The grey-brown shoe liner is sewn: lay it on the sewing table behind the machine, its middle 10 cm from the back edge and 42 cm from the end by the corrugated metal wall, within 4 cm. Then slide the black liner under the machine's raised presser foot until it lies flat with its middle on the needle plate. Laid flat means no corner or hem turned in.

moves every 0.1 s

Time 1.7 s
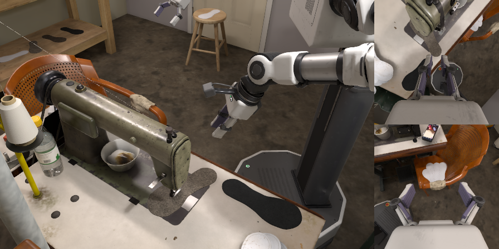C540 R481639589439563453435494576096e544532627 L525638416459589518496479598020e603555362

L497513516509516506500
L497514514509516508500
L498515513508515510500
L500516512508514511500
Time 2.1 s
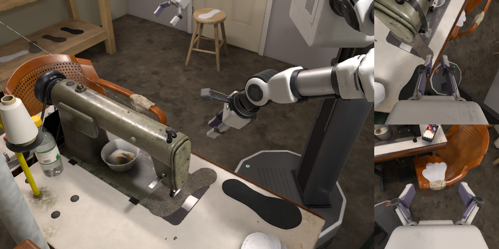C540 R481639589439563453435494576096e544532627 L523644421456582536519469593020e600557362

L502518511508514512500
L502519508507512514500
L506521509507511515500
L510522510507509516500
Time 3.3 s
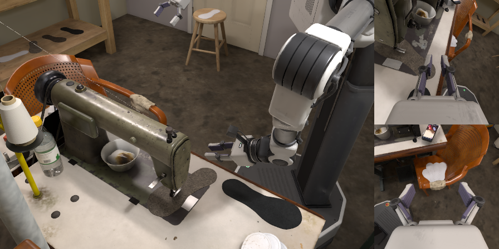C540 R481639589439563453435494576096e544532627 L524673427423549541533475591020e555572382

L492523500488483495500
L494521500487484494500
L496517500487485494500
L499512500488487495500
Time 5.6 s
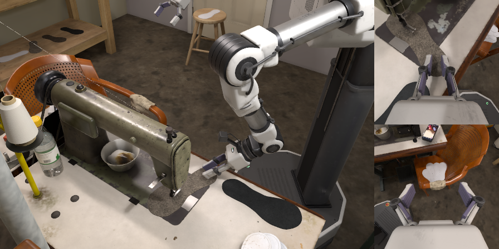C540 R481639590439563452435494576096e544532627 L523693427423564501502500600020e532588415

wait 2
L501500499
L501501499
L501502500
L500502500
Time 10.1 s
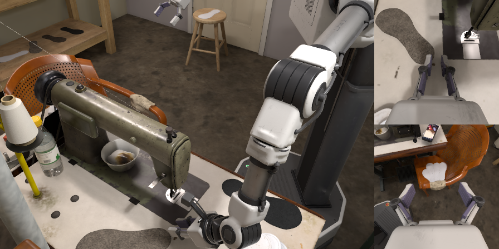C540 R481639589439563452435494576096e544532627 L503688375440566546562501579020e556584382

L559494517502516501500
L558495517502516500500
L560496517502516500500
L560496517501516500500
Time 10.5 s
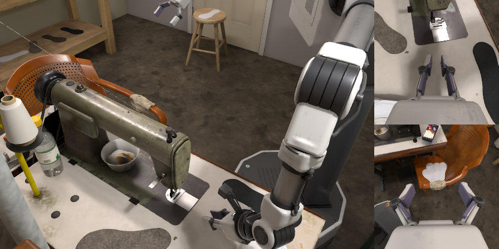C540 R481639589439563452435494576096e544532627 L525687381450564558576500565020e567579374

L560496516501515500500
L560496515501515500500
L561498514500515500500
L560500513500515500500
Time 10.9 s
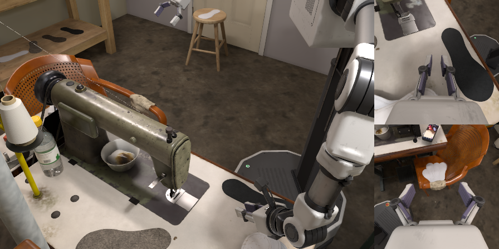C540 R481639589439563452435494576096e544532627 L548686386461564566587501550020e581575366

L561503512500516500500
L560506510500516500500
L555509507501516500500
L547510504502514500500
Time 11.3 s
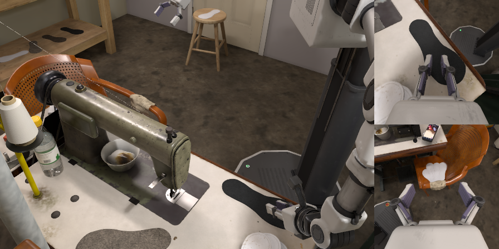C540 R481639589439563452435494576096e544532627 L569689390475563573595501532020e592577363

L533509502503511499500
L521507501502508499500
L510504501
L505501501500502500500
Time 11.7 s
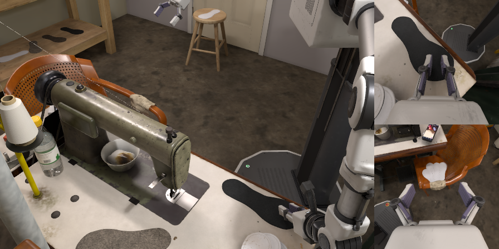C540 R481639589439563453435494576096e544532627 L576691390482561577597500523020e588581364

hold
hold
hold
L500502502
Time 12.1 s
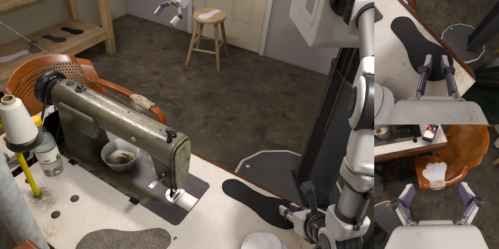C540 R481639589439563453435494576096e544532627 L577691390482561577597500523020e587581364

L499505504
L499507504
L500507503
L501506502
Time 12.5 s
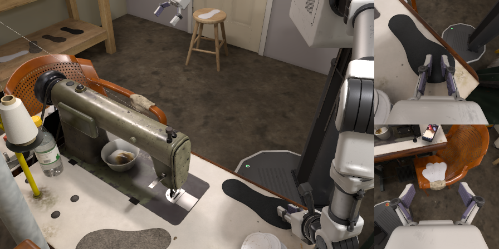C540 R481639589439563453435494576096e544532627 L576694391482561577597500523020e583584366

L501504502
L499504503499498500500
L495503504499496500500
L489503508499492500500
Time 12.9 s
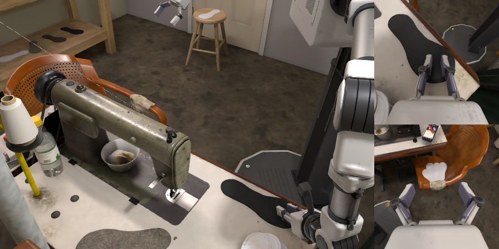C540 R481639590439563452435494576096e544532627 L575694392479561576597500526020e582585367

L483503511498488500500
L477503514498485500500
L472503515498482500500
L470503516498481500500
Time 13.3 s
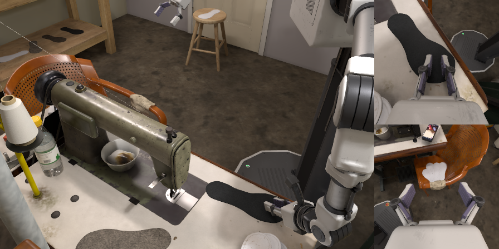C540 R481639590439563452435494576096e544533627 L566694397465562570589499545021e582583367

L469503516498481500500
L468503515498481500500
L467503515498480499500
L467503515498480499500
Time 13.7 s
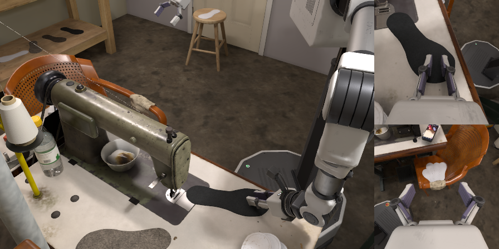C540 R481639590439563452435494576096e544533627 L554694403450564558575499566020e577582368

L466503515499481500500
L466503515499481500500
L466503515499480500500
L466503515499480500500
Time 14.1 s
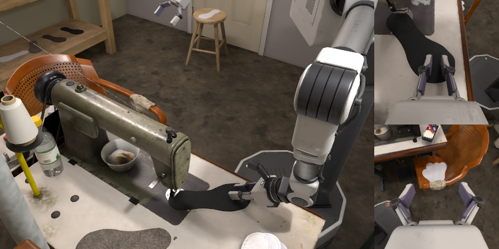C540 R481639590439563453435494576096e544532627 L541694408437564544557499582020e567582374

L467503514499481500500
L466503514499481501500
L467503515500481501500
L467503515500480501500
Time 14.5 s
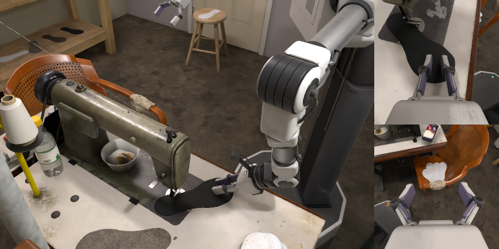C540 R481639590439563453435494576096e544532627 L529694414428563527535500594020e553584385

L467503515500480501500
L468503514500481501500
L470503513500482501500
L474503511500484501500
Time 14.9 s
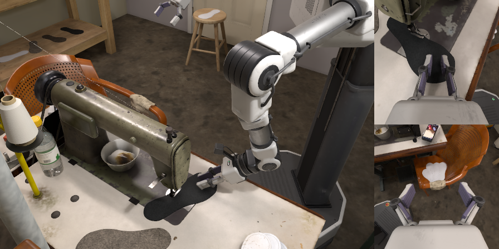C540 R481639590439563453435494576096e544532627 L517694419422562509511499599020e539586402

L479503509499487501500
L486503506499491500500
L491503504500494500500
hold
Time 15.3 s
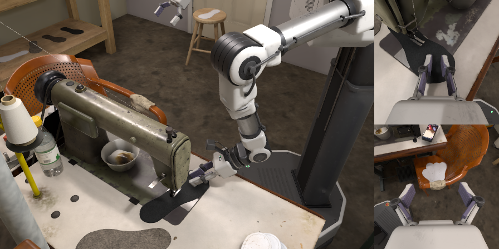C540 R481639590439563452435494576096e544532627 L512694421421561500500500600020e533586412

L498503500
hold
hold
L502497502
L505491506500500499519
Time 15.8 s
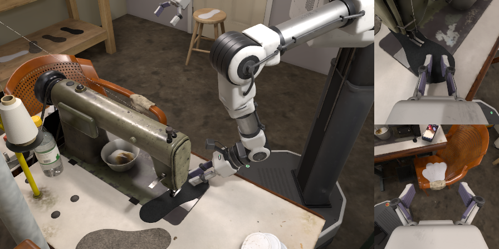C540 R481639590439563452435494576096e544532627 L512694422421561500500500600021e532586413

L513483516500502500500
L521478524500504501535
L527473527500505500500
L526472522500505499525
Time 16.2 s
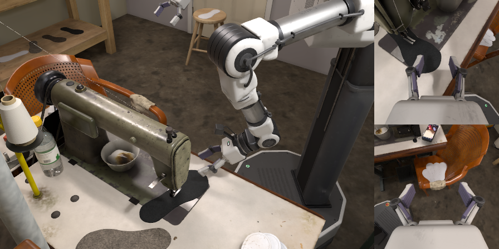C540 R481639590439563452435494576096e544532627 L520685430422562503504500600062e531582415

L518479504500504498500
L510490487500502499527
L505499484
L505503492501500502500
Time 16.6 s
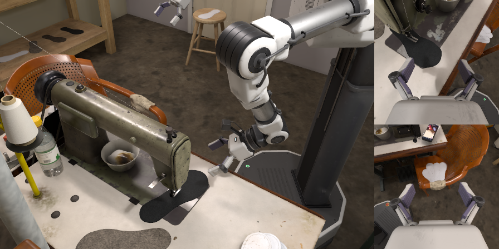C540 R481639589439563452435494576096e544532627 L524682427422563505507500600096e535578406

L503503499
hold
hold
hold
hold
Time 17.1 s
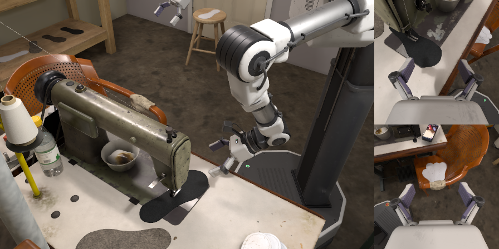C540 R481639590439563452435494576096e544532627 L524682428422562505507500600096e535580406

hold
hold
hold
hold
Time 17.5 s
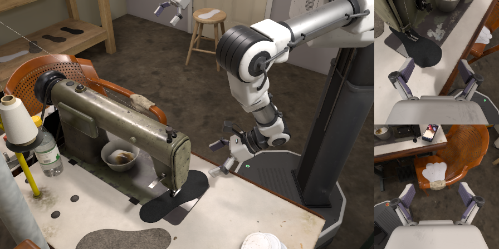C540 R481639589439563452435494576096e544532627 L524682427422562505507500600096e535580406

hold
hold
hold
hold
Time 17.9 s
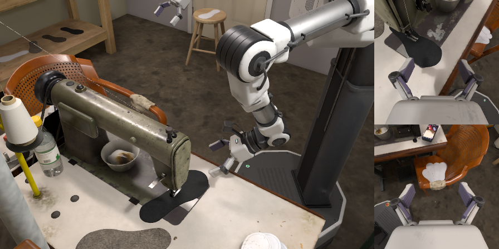C540 R481639589439563452435494576096e544532627 L524682427422562505507500600096e535580406

done
